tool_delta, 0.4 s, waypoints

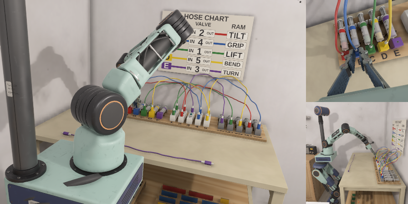R -58 418 1259, 16 82 55, 96 0 -28, 13. Camera 1295, 2 31 95, 100 -7 0

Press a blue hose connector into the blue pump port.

R489500512500499500487
